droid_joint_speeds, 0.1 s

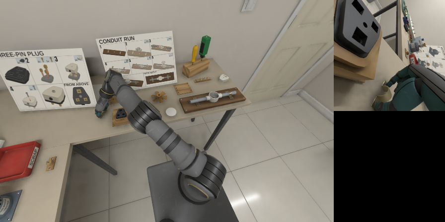R joints -40 61 -31 48 71 84 -141, 504 365 14, 25 32 -91, -78 62 0, 23, tips 13 15 104, 13 64 105, 5 36 62. Torso joints 463. Base. Head -16 53. Camera 12 140 577, 58 -16 -80, -27 -96 0

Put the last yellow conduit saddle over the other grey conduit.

[0.00, 0.00, 0.00, 0.00, 0.00, 0.00, 0.00, 0.85, 0.000, 0.012, 0.000, 0.000, -0.017, 0.000, 0.000, 0.000, 0.000, 0.000, 0.000, 0.000, 0.00, 0.00, 0.00]
